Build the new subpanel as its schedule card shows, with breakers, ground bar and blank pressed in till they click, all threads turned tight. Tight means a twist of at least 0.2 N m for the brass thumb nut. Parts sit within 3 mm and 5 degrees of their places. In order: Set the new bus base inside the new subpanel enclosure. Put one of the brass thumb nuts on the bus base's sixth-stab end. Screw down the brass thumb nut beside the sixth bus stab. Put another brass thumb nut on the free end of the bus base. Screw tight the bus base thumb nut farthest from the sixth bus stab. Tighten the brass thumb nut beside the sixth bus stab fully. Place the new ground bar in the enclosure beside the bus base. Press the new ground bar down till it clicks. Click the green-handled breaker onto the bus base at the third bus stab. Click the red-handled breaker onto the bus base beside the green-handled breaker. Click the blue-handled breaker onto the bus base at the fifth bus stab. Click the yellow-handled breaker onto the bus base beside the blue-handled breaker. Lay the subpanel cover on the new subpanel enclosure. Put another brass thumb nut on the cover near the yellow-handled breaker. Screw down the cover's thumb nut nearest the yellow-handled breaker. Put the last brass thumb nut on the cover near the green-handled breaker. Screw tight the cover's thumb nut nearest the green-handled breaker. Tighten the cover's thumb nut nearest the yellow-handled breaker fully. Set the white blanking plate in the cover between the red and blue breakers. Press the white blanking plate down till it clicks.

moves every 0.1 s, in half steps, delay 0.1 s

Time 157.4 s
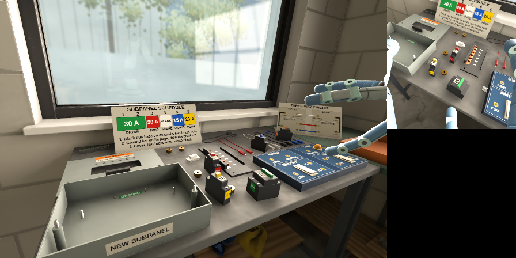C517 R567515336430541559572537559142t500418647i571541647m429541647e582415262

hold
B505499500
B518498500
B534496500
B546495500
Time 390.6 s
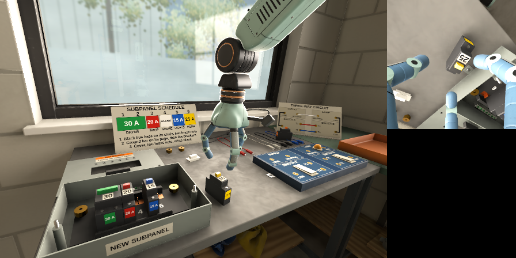C517 R525551359500600500420500440068t500458646i536521647m464521647e568440299

R499560497
R498568499
R500556500
R501532498
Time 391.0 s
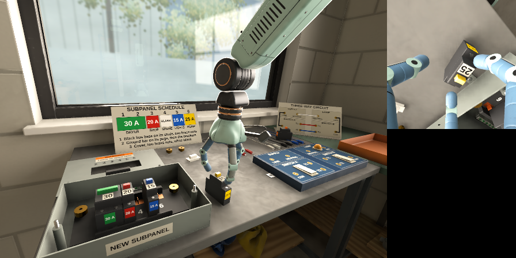C517 R525563358500600500421500439068t500458646i536521647m464521647e564442304

R500510500
hold
Rt500505501i495497500m505497500
Rt500511501i489494500m510494500
Rt500512500i489494500m511494500
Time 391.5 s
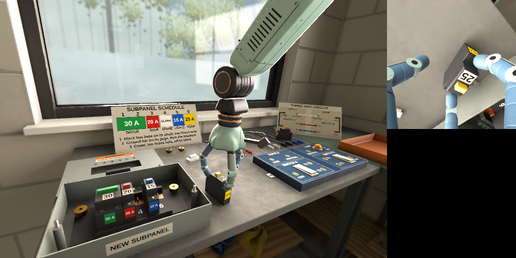C517 R525565358500600500421500439066t500459646i535521647m465521647e562443307

Rt500506500i496497500m504497500
Rt500503498i494496497m507496497
Rt500509496i484492493m516492493
Rt500517493i475487488m525487488
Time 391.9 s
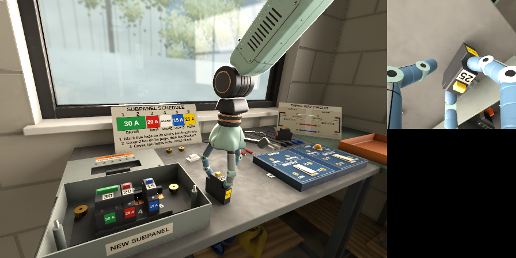C517 R525565358500600500421500439048t500470646i529515647m470516647e563443306

Rt500515494i474488488m526488488
Rt500508496m525491489
Rt500502499
hold
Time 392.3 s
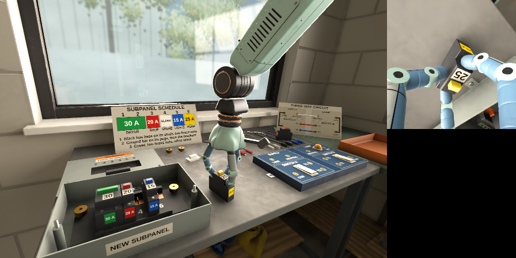C517 R525565358500600500421500439032t500486639i528506644m472506644e562443307

Rt500499501
R500496500
R500482500
R500464500
R500450500
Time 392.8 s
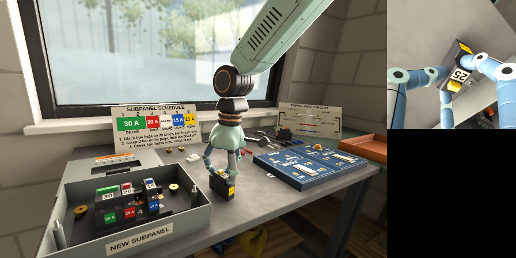C517 R525564358500600500421500439032t500485640i528506644m472506644e563443306

R500444500t500501499
R500462500
R500488500
hold
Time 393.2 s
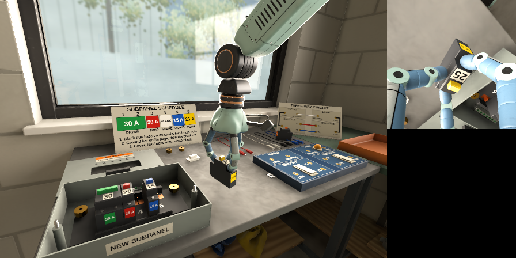C517 R525554358500600501421500439032t500486640i528506644m472506644e567440301

hold
R493472497
R479446493499502502500
R447450481498508504500
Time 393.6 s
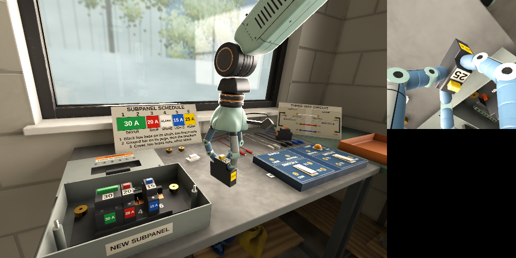C517 R524552358500600500421500439032t500486640i528506644m472506644e567440300

R415468469495514506500
R396480462495516506500
R394486463495516506500
R394490462494516508500
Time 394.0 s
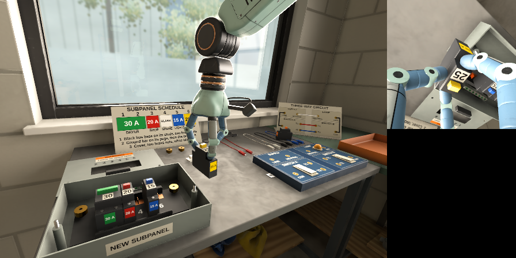C517 R508544352496600498416496446032t500486640i528506644m472506644e566440299

R402498465496516509500
R430526475497512507500
R464556486
R486564496
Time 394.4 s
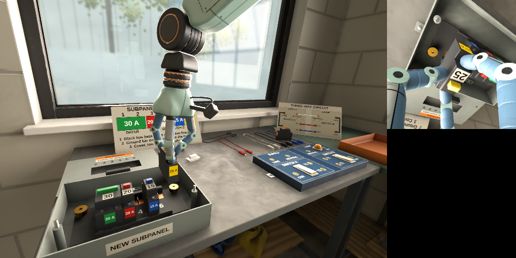C517 R488545345492600496411491456032t500486640i528506644m472506644e558443303

R498554499
R500530500
hold
hold
